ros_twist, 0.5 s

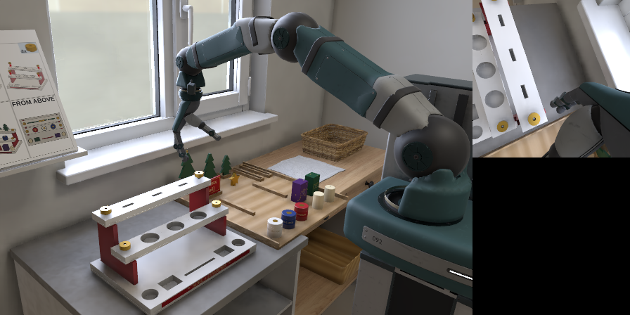R 16 -613 1058, -30 52 -80, 40 -70 -60, 96, tips 15 -12 123, 24 106 124, 6 107 126. Base. Camera 763 197 1439, -70 -63 -35, -68 73 3

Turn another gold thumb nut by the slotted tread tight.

twist: {linear: {x: -0.025, y: -0.024, z: 0.008}, angular: {x: 0.00, y: 0.01, z: 1.99}}
gripper: {position: 0.096}
thumb: {thumb_x: 0.000, thumb_y: 0.000, thumb_z: 0.000}
index: {index_x: 0.000, index_y: 0.000, index_z: 0.000}
middle: {middle_x: 0.000, middle_y: 0.000, middle_z: 0.000}
cmd_vel: {linear: {x: 0.000, y: 0.000}, angular: {z: 0.000}}
